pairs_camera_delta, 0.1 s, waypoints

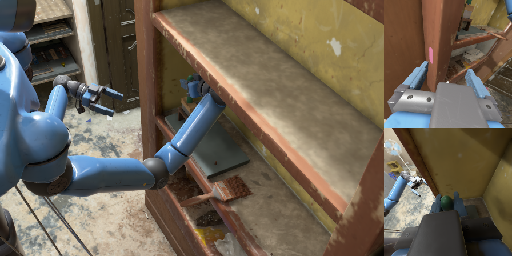R -13 -159 1434, -46 -24 85, 87 -31 38, 28. L -306 -93 1653, 93 36 2, -24 66 -72, 94. Base. Camera 2235, 4 -73 -68

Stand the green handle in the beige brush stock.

R: position x=+10 y=+0 z=+3 rotation rx=-0.8 ry=+25.4 rz=+24.1 grip=-28 | L: position x=+1 y=-1 z=+0 | base forward=+0 left=-1 turn_left=+0.0
